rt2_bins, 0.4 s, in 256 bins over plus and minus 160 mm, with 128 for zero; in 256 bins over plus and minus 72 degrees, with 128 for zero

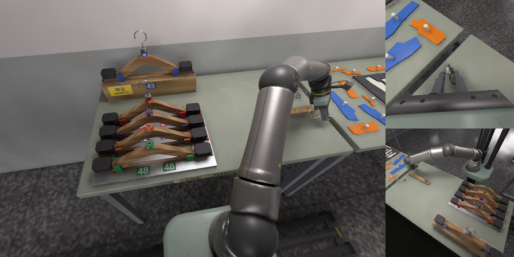R 430 -548 44, -40 -41 -82, -73 68 2, 23. Base. Camera 7 138 627, 61 -10 -79, -16 -99 0

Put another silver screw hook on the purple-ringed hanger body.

0 131 193 165 150 131 136 255 128 128 128
